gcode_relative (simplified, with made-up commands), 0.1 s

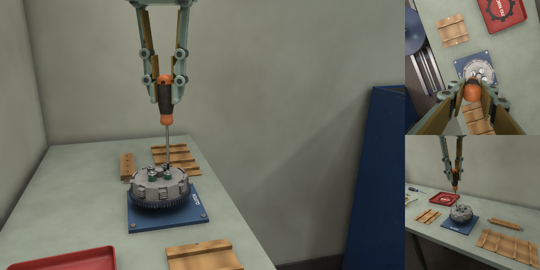R 771 -13 274, 0 0 -100, 97 24 0, 31. Base. Camera 429 524 395, 42 -85 -32, -90 -44 0

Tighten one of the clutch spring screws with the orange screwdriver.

G91 G1 X0.0 Y-0.2 Z-1.6 A-0.1 B-0.1 C0.4 S21.3
